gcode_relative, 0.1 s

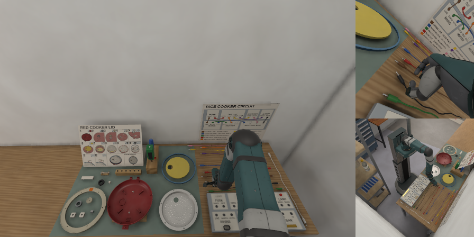R 561 12 43, 2 0 -100, 100 -1 2, 12, tips 18 28 106, 18 66 108, 6 43 74. Base. Camera 23 182 1026, 74 8 -66, 10 -99 0

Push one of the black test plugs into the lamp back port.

G91 G1 X-0.2 Y2.7 Z-3.4 A2.6 B-0.5 C-2.9 S11.7
